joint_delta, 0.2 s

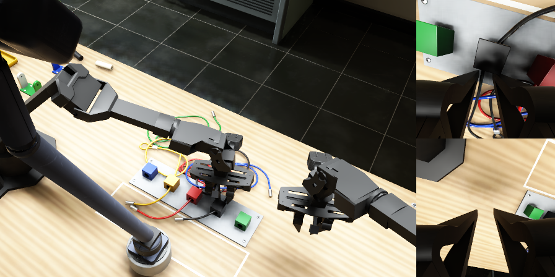R joints 57 -26 136 0 70 39, 172 -296 119, 0 1 -100, -30 95 1, 23. L joints 74 46 58 1 69 82, 212 -86 22, 3 -13 -99, -14 98 -14, 20. Camera -313 -285 893, 59 28 -75, 47 -88 3

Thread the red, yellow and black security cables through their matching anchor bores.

L494509481500509489497
